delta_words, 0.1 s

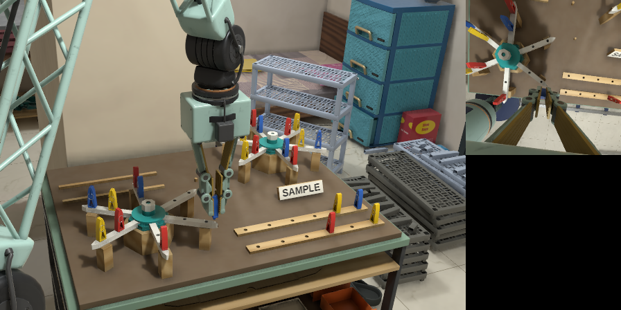R -10 622 1013, 2 100 1, 93 -3 38, 11. Base. Camera 1538, 2 45 89, 100 -5 0

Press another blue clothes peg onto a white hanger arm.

R left 58 up 2 near 20 tipleft 1 close 11 B500500500
